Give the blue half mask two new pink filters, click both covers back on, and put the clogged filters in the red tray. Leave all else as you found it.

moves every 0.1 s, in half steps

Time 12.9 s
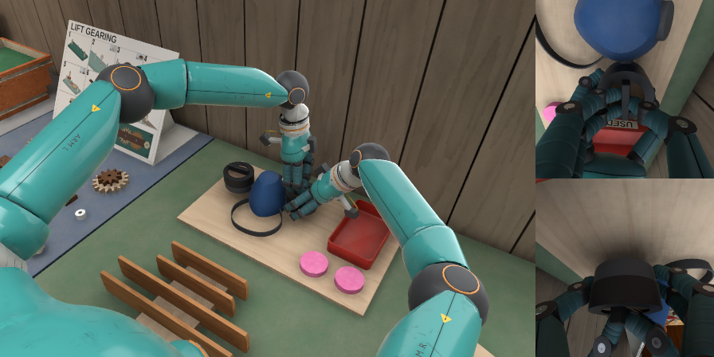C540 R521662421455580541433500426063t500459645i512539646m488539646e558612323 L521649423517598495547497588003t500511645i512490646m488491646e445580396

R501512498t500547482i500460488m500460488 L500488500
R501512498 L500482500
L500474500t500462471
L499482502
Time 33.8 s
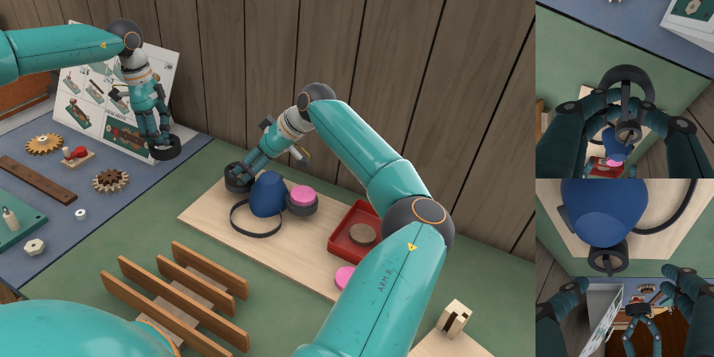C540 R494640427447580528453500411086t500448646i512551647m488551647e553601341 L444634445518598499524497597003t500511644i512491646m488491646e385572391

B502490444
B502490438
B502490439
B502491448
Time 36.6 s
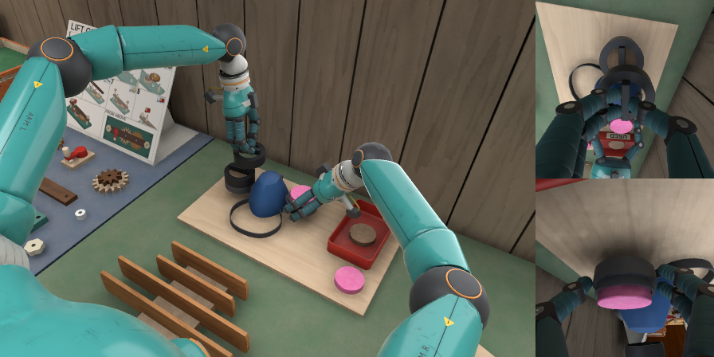C540 R522661421455580540433500426076t500452646i512546646m488545646e558613323 L492634439517598495547497588003t500511644i512491646m488491646e420572401

Rt500504500i500495500m500495500 L535500481
Rt500504500i500495500m500495500 L546500476
Rt500504500i500500501m500495500 L547500474
Rt500507500i500494500m500494500 L547500474
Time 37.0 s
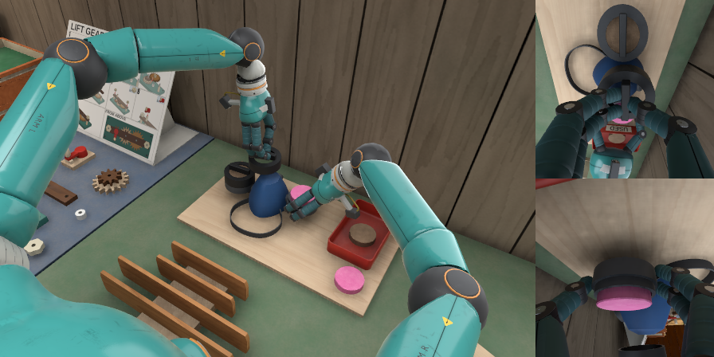C540 R522662421455580540433500426070t500455646i512543647m488542647e558613323 L501634433517598495547497588003t500511644i512491646m488491646e426572400

Rt500526495i500480497m500481497 L546500476
Rt500543487i500466492m500467493 L546500476
Rt500547482i500462490m500463490 L544502475
Rt500548481i500460488m500461488 L544502475
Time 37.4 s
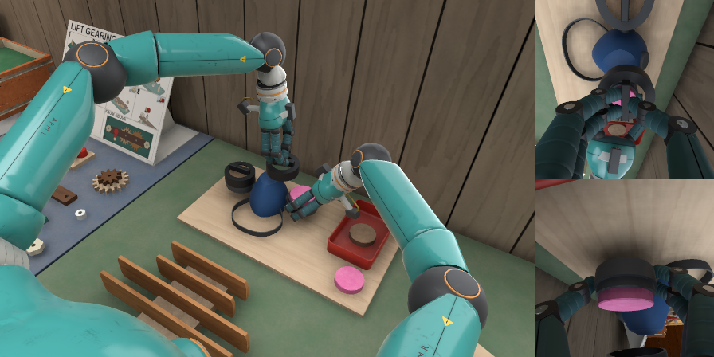C540 R522662421455580540433500426062t500460645i512540646m488540646e558613323 L511634428517598494547497588003t500511644i512491646m488491646e434572398

Ri500460488m500461488 L544504475
L539512478
L530518484
L522522489
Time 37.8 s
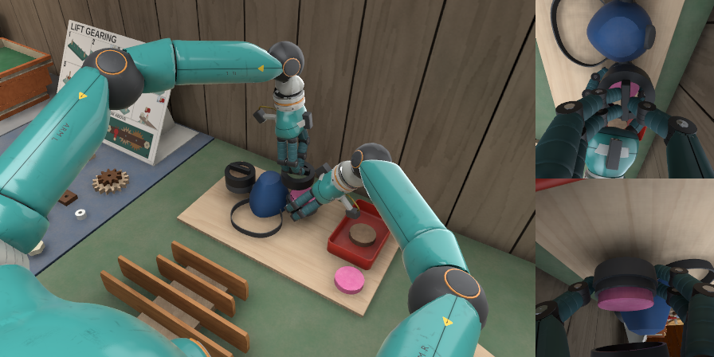C540 R522662421455580540433500426063t500460645i512540646m488540646e558613323 L519637424517598495547497588003t500511644i512491646m488491646e441574396

L520524489
L516526491
L511524495
L506520499
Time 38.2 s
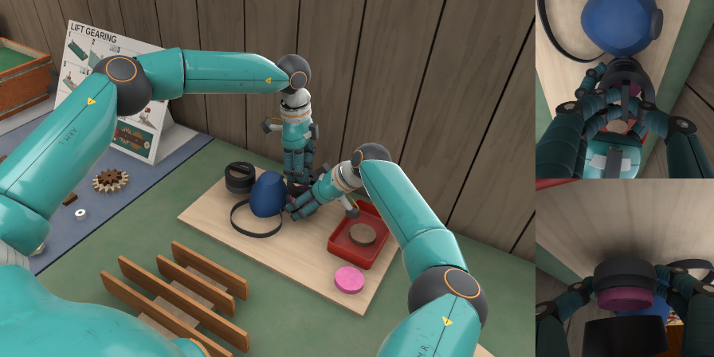C540 R522662421455580540433500426064t500459645i512540646m488540646e558613323 L522642423517598495547497588003t500511644i512491646m488491646e444577396

L503514499
L500508500
hold
hold
hold
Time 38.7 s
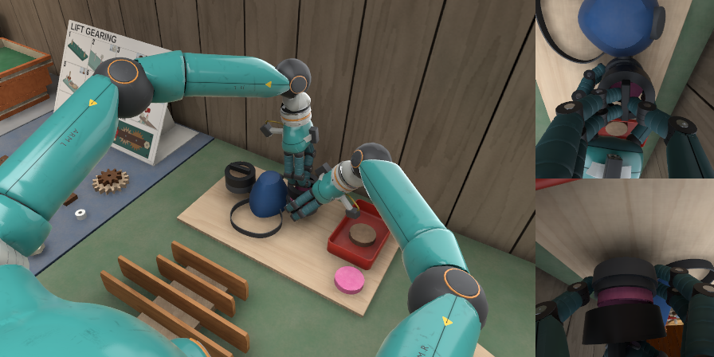C540 R522662421455580540433500426064t500459645i512541646m488540646e558613323 L522643423517598495547497588003t500511644i512491646m488491646e444578396

L500512500495500504500
L500524500491500506500
L501524498492500504500
L500514500
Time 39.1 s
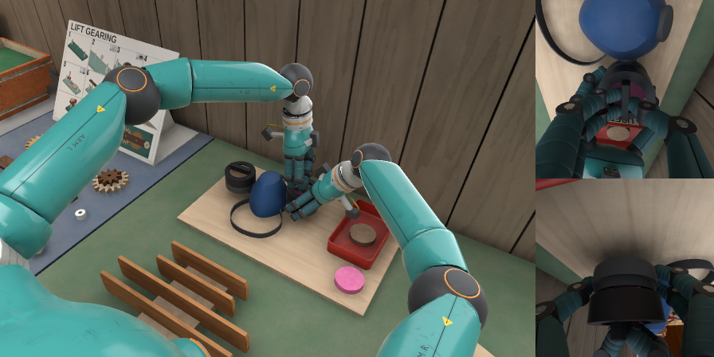C540 R522662421455580540433500426065t500459645i512541646m488540646e558613323 L522647422514599490547502588003t500511644i512491646m488491646e447581396

L498512499
L498512499
L500508500
hold
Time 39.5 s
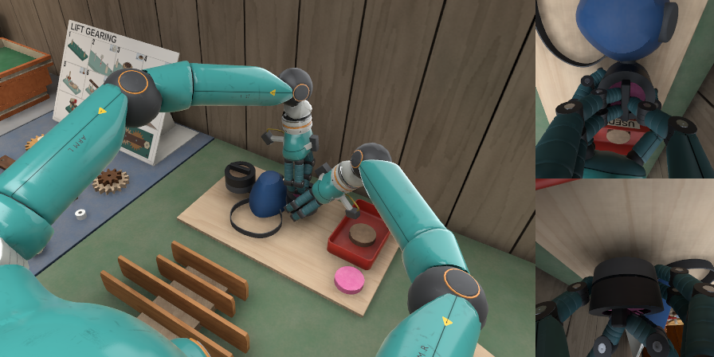C540 R522662421455580540433500426065t500458645i512541646m488540646e558613323 L522649422514598490547502588003t500511644i512491646m488491646e447582396

hold
hold
R500494500e503490499 L500506500
R500490500 L500514500
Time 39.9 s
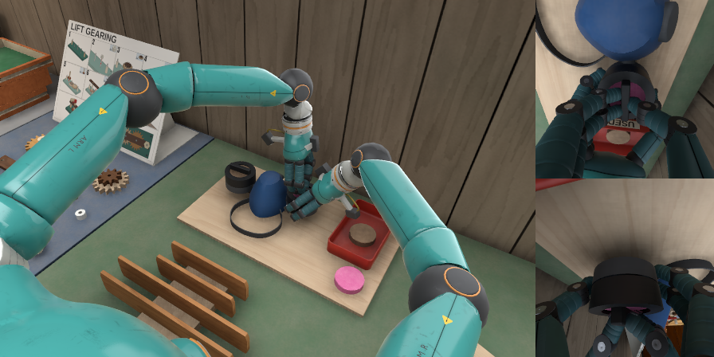C540 R522662421455580540433500426065t500458645i512541646m488540646e558612323 L522649422514598490547502588003t500511644i512491646m488491646e447582396

R499484502 L497518501
R499478502 L497524501
R501474503 L497530501
R501470503 L497534501t500462471i500531481m500531481
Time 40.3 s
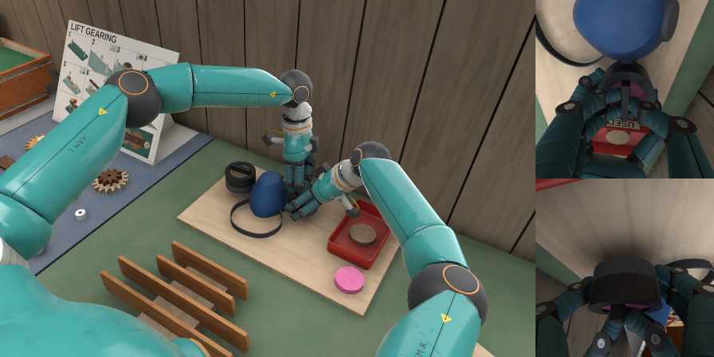C540 R522662421456581539433499426065t500458645i512541647m488540647e558612323 L522650422515598490547502588003t500511644i512491645m488491645e447583397

L497534501
hold
L496534499
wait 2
R499478502 L496524499e503504499
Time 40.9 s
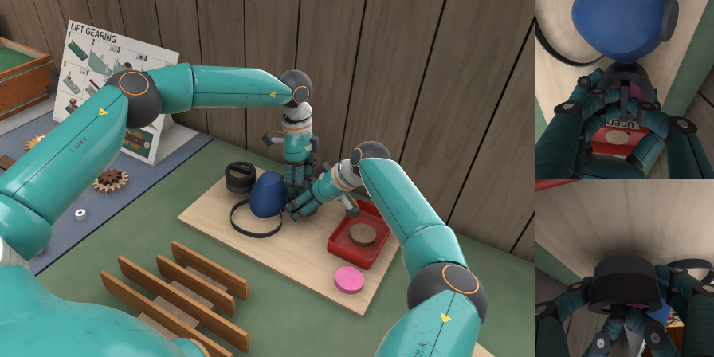C540 R522662421456581539433499426065t500458645i512541647m488540647e558612323 L522650422515598490547502588003t500510643i512490645m488490646e447583397

R499488502 L496514499
R501496503 L496504499
R502504501 L498498499
R503508499 L499498497
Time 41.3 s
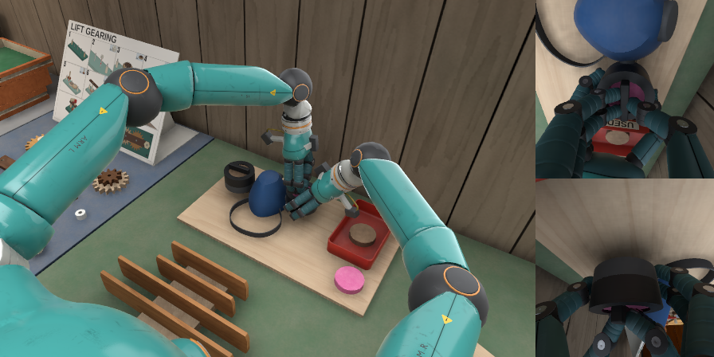C540 R521661421455580541433500425065t500458645i512541646m488540647e558612323 L522649423514599490547502588003t500510644i512490645m488490646e447582396

hold
hold
Rt500526495i500479497m500479497 Lt500479488i500517492m500517492
Rt500501500i500500501m500500501 Lt500501500i500501500m500501500
Rt500499500i500501500m500501500 Lt500501500i500499500m500499500
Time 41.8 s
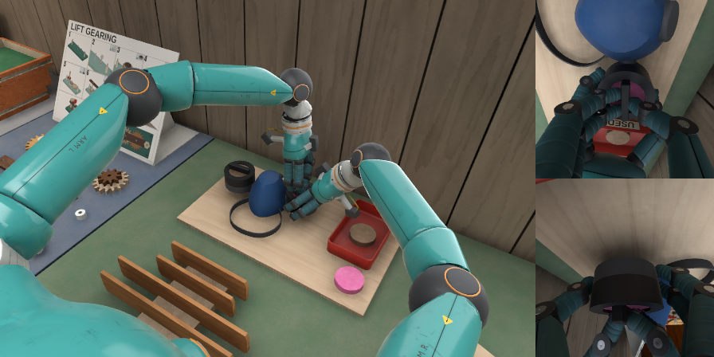C540 R522661421455580541433500426068t500458645i512543647m488543647e558612323 L522649422514599490547502588006t500513644i512489646m488490646e447582396

Rt500497500i500502500m500502500 Lt500502500i500497500m500497500
Rt500496500i500502500m500502500 Li500497500
Rt500494500i500505500m500505500 Lm500498500
hold
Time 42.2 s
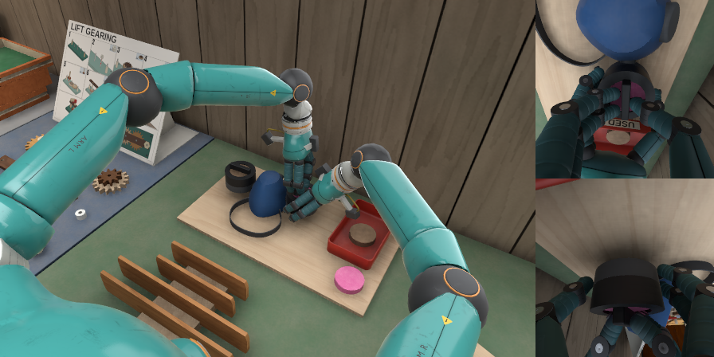C540 R522662421455580540433500426077t500452645i512547647m488546647e558613323 L522649422514599490547502588010t500514644i512486646m488487646e447582396

Rt500497500i500502499 Lt500499499
hold
hold
R508486491 L499484502
R523460477i500500501 L496458502
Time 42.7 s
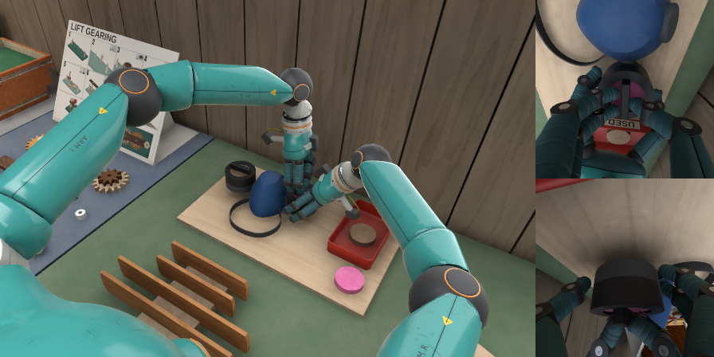C540 R522661420455580540433500426080t500451645i512548646m488548647e559613322 L522648422514599490547502588010t500514644i512486646m488487646e447581396

R542442464496500495500t500510501i500491501m500493500 L503446492498498496500t500509501i500491500m500490500
R557448452489498488500t500513500i500487500m500489499e534450472 L521456476495496489500t500519502i500482501m500481501
R566458446484496481500t500511500i500488500m500489500 L537476460493496483500t500527502i500475501m500474501
R573464444480496476500t500510500i500488500m500488500 L550490449491494477500t500530501i500472500m500471500
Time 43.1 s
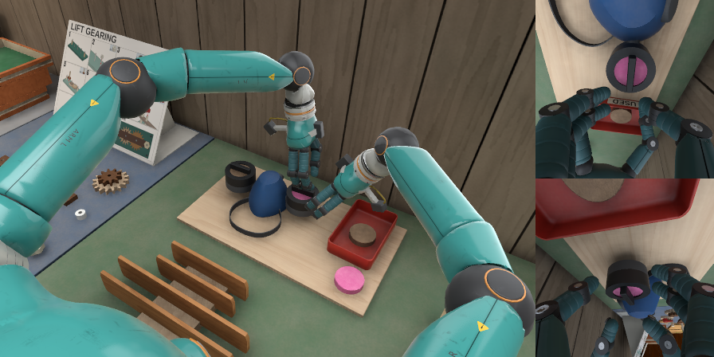C540 R534650411462586535434501425060t500462645i512537647m488539647e566603316 L526639418521597487545501589041t500530645i512471647m488471647e445577396

R574468442478496475500t500511500i500488500m500488500 L556500444490494476500t500522500i500478500m500478500
R574466442478494475500t500511500i500488500m500488500 L557500442488494475500m500486499
R574468442478494475500t500512500i500488500m500488500e509454484 L558502440488494475500
R574470442478496475500t500512500i500489500m500488500e507452486 L557502442489492473500
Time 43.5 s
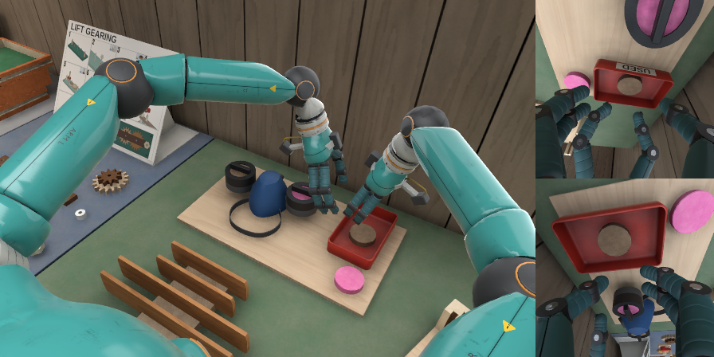C540 R551644398478596519438501422034t500474645i512524647m488526647e570594312 L538639405539590482541501591084t500551646i512450647m488450647e444578396

R573468444478496475500t500506499i500496499m500496499 L558500440489494473500
R574470442477494474500t500519493i500485495m500485495 L557502442490494476500i500499500
R558474455483496479500t500503499i500497499m500497499 L545500453491494482500
R528488478t500514494i500488496m500488496 L520502478
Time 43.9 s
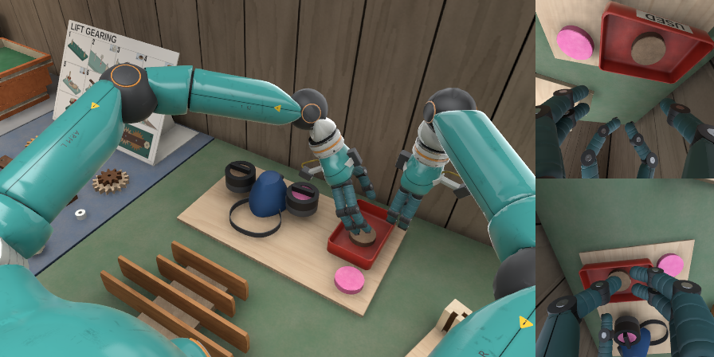C540 R566638386494600504440500420007t500489642i512512644m488514644e571587309 L551639393555581478537500593085t500552646i512449647m488449646e446580396

Rt500493503i500504502m500503502 L504500498499500497500
R499500502498500499500t500503500i500497500m500497500
Rt500491504i500506503m500505503 L499500502
hold
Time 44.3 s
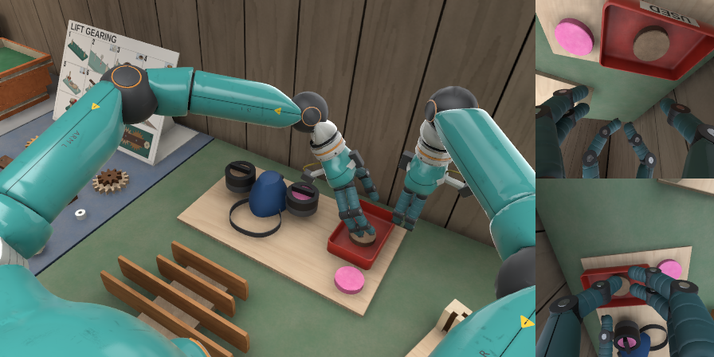C540 R567637386496600503440500420008t500488643i512512645m488513645e571587309 L551639393556580478537500593085t500552646i512449647m488449646e446581397

B500502501
B500509503
B500518506
R495500504i500501500 B500524508
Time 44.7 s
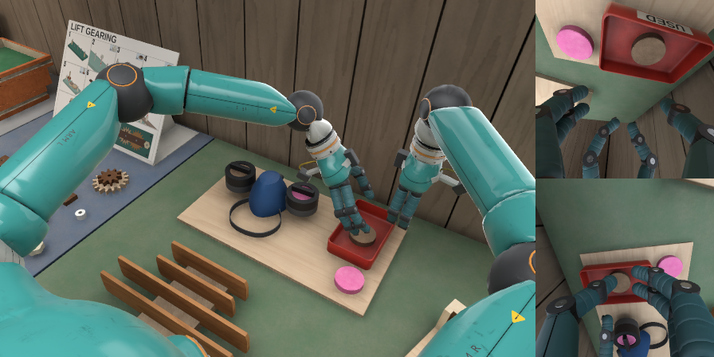C540 R564638388496600503441500419016t500482645i512516647m488516647e568587312 L548639396556580478536500593086t500552646i512449647m488449646e442581399

B500526508
B500523507
B500516505
hold
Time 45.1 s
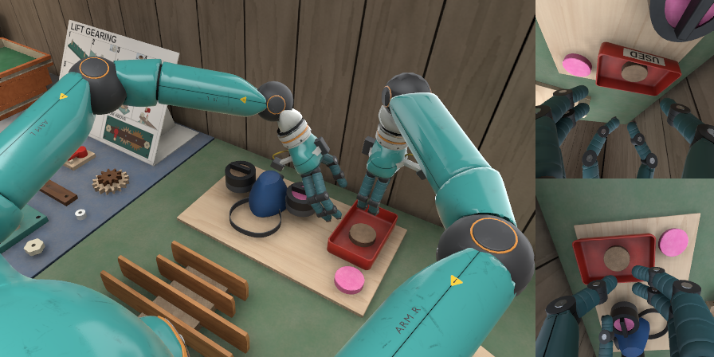C540 R552637397496600503443500418017t500482645i512516647m488516647e559587320 L536639404556580479534500594086t500552646i512449647m488449646e431581404

L505500496500500500500 B500501500
L505500496
B500502501
B500503502
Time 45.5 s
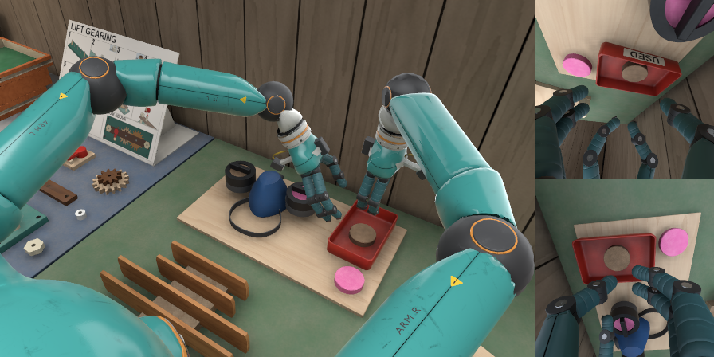C540 R552638397496600503443500418017t500482645i512516647m488516647e558587320 L536639404556580479534500594086t500552646i512449647m488449646e431581404

B500505502
B500505501
B500506501
B500507502
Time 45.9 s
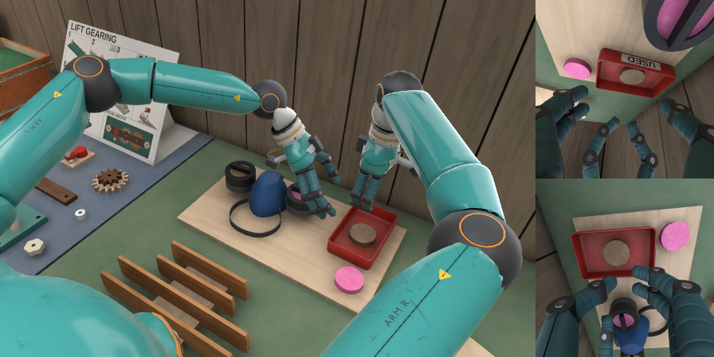C540 R550638398496600503443500418017t500482645i512516647m488516647e556587322 L534639405557580480534500594086t500552646i512449647m488449646e428581405

B500508503
B500508503
B500508503
B501509503
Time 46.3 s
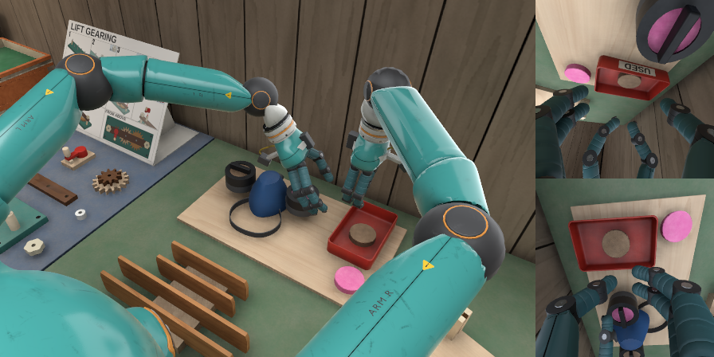C540 R546638401496600503444500417017t500482645i512516647m488516647e553587325 L530639408557580480533500594086t500552646i512449647m488449646e424581407

B501510503
B500510503
B500510503
B500511503
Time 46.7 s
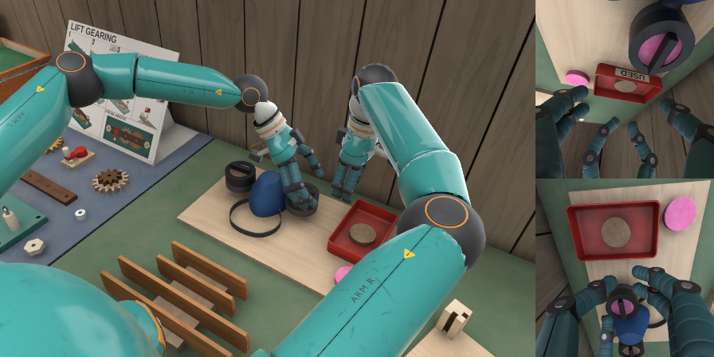C540 R541638405496600503445500417017t500482645i512516647m488516647e549587328 L525639411557580481532500595086t500552646i512449647m488449646e420581409

B500511503
B500511504
B500511504
B500511504
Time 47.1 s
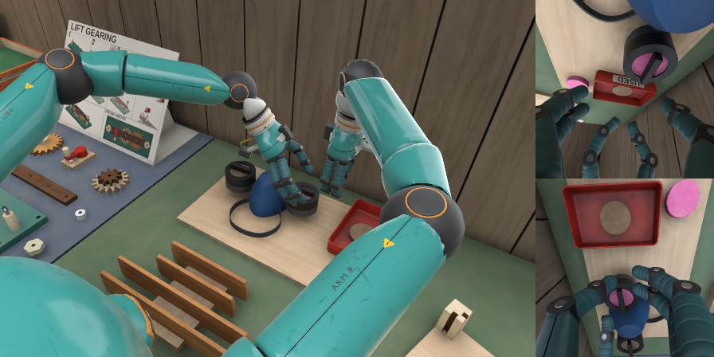C540 R536638409496600503446500416017t500482645i512516647m488516647e545587332 L520639415557580481531500595086t500552646i512449647m488449646e414581412

B500510503
B500510503
B500510503
B500510503
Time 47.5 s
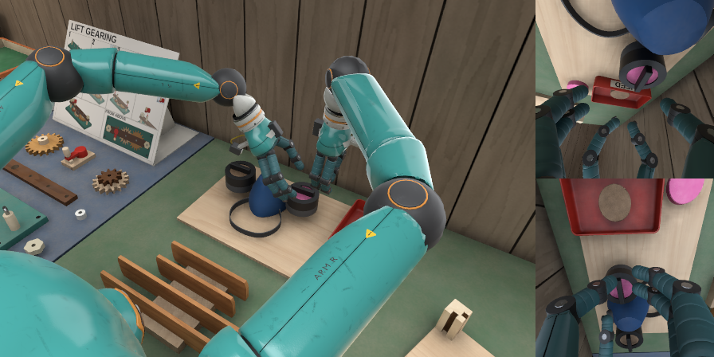C540 R531638412496600503446500416017t500482645i512516647m488516647e541587335 L515639418557580482530500595086t500552646i512449647m488449646e409581414

B500509503
B500508503
B500508503
B500507502
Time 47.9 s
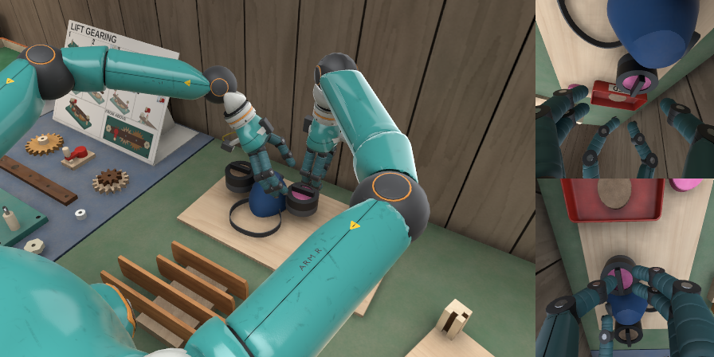C540 R527638415496600503447500415017t500482645i512516647m488516647e537587338 L511639421557580482529500596086t500552646i512449647m488449646e405581416

B500507502
B500506502
B500505502
B500504501
